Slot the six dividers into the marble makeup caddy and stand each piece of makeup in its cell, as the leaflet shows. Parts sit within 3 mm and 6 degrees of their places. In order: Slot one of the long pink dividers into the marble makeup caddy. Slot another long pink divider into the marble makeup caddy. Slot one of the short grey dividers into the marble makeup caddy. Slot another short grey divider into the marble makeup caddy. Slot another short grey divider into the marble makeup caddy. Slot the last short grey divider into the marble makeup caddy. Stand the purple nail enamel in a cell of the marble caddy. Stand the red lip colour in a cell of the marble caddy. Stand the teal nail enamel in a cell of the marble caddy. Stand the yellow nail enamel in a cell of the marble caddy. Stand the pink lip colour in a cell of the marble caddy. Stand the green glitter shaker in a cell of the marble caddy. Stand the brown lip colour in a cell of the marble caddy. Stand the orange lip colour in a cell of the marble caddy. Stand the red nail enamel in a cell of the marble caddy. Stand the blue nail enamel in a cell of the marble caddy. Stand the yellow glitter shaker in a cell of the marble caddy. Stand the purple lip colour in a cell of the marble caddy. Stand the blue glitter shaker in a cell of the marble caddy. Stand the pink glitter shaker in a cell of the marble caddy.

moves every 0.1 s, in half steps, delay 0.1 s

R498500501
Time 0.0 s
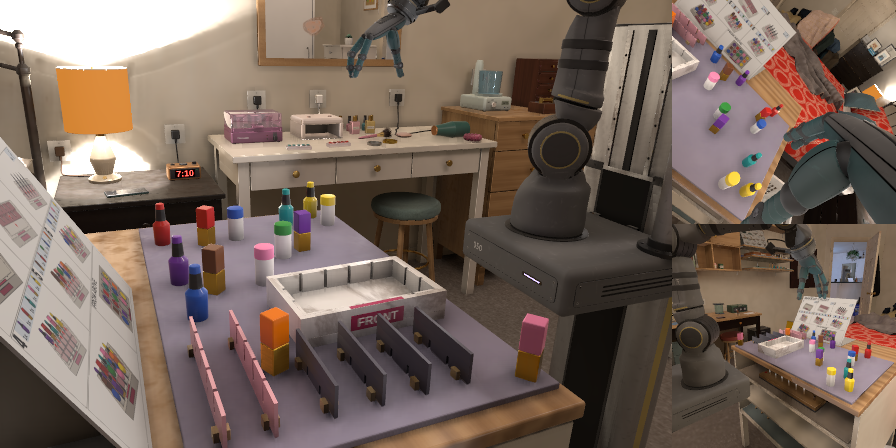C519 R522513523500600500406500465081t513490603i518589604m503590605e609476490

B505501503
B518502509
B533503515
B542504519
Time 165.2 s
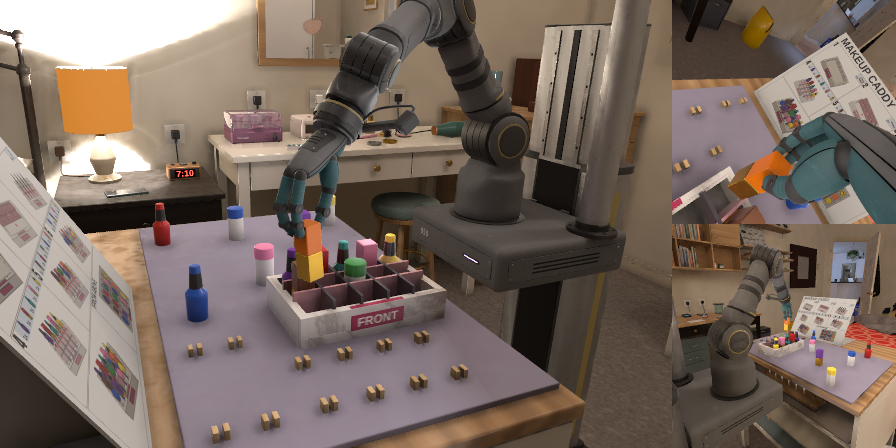C519 R497551407499600499426499433022t513528605i519562607m503562608e550486495

R609476591502532499500
R607480590502532499500
R599486584502528499500
R585492573501524498500
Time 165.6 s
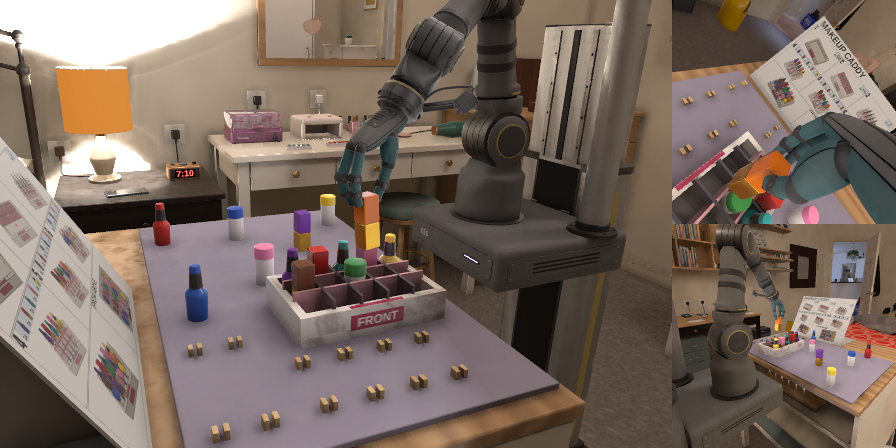C519 R516547422499600499415499448022t513528605i519562607m503562608e574476504

R561504552
R538514535501508498500
R517516518
R506510507
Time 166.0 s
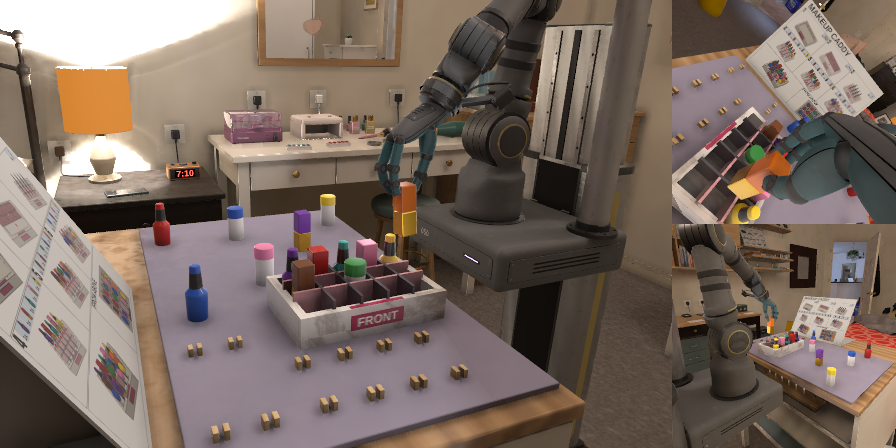C519 R528547432499600500410499457022t513528605i519562607m503562608e590476510

hold
hold
hold
R500514500500502506500
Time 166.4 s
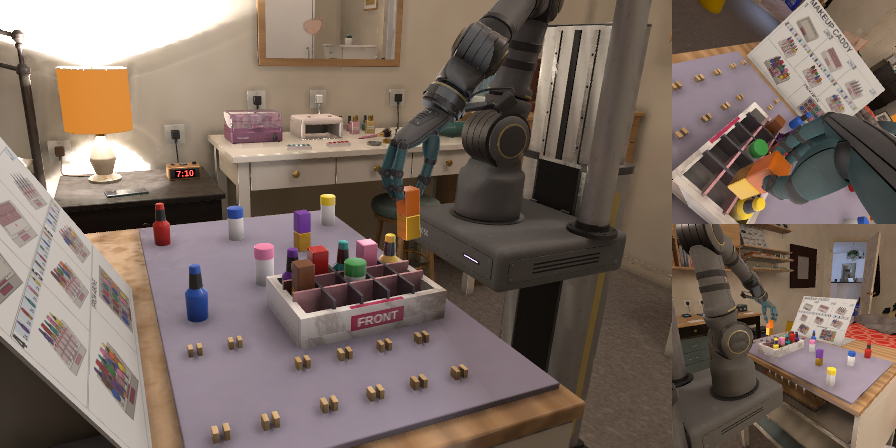C519 R529548433500600500409500457022t513528605i519562607m503562608e591477510

R500532500499502513500
R500554500499504513500
R501564502501502510500
R499572502
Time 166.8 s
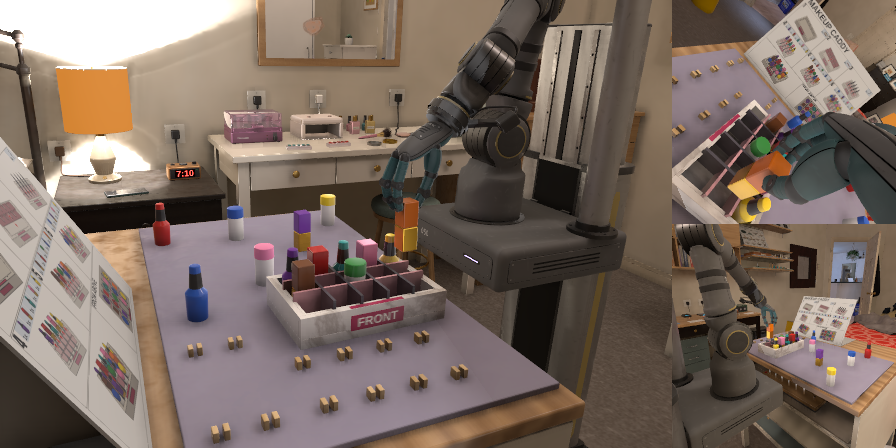C519 R529554433494600500409495459022t513528605i519562607m503562608e591477509

R499572502
R498566501
R500554500
R500542500
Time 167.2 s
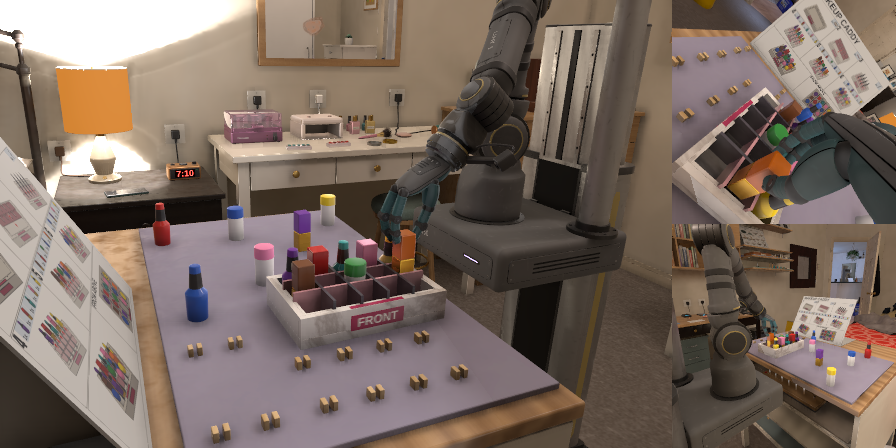C519 R529566433492600501409493459022t513528605i519562607m503562608e584476505

R498530501
R498516501
R498506501
hold
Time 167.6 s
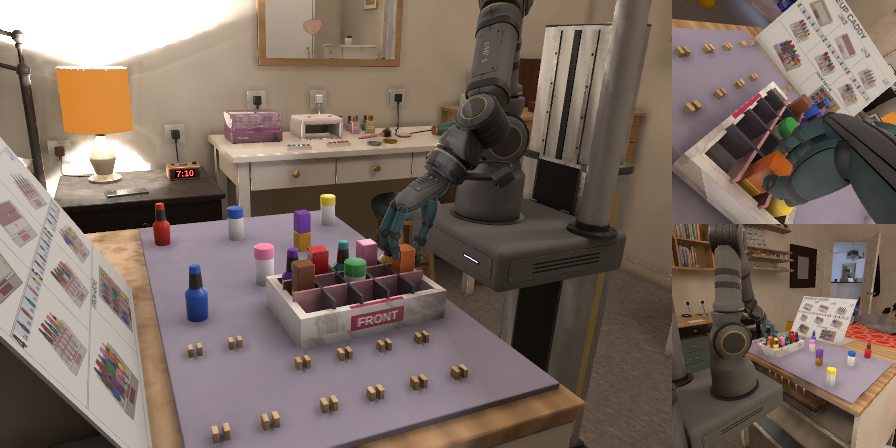C519 R529571433492600500409493459022t513528605i519562607m503562608e575476504

hold
Rt499496500i500503500m500503500
Ri500504500
Ri500504500m500503500
Rt499496500i500502500
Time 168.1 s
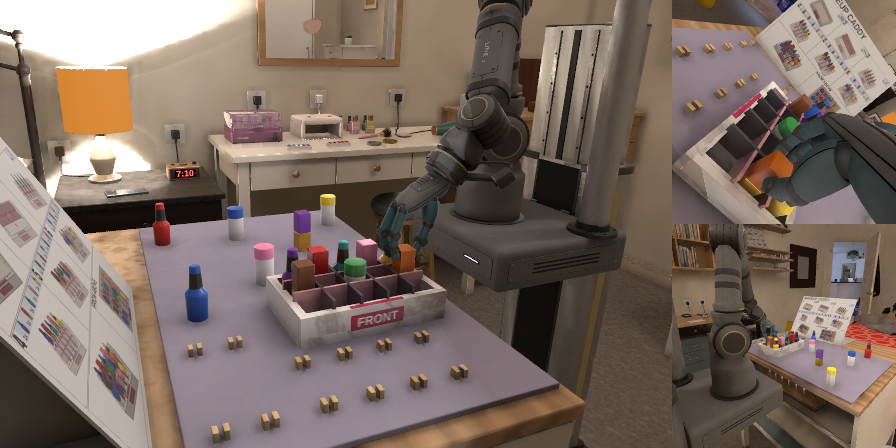C519 R529571433492600500409493459026t512525605i519564607m503564608e575476504

Ri499502500m500502500
Rt500498500i499502500
Rm500502500
Ri500502500m500502500
Rm500502499
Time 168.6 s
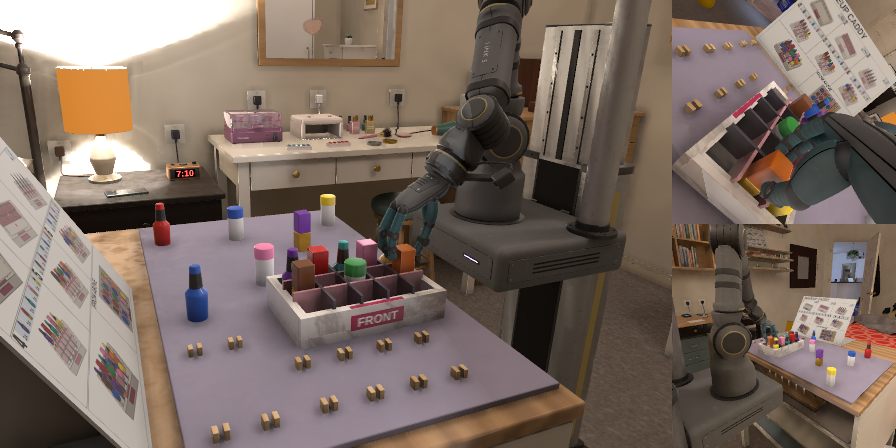C519 R529571433492600500409493459033t511522605i518568607m503567608e575476504

Ri500502499m500502499
Rm500502499
Rm500501500
Ri500499500m500500499
R498498501t501491500i500496499m500496498
R499484502t501490500i500498499m500498498
